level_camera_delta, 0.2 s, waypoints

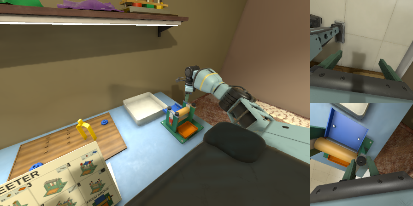R 236 432 641, 0 100 0, 25 -1 97, 33. L -258 1030 -283, 1 100 0, -83 0 -55, 110. Base. Camera 1446, 0 59 81, 100 0 0

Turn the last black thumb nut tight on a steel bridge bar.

R499500500500445500500 L500500500 B500500500
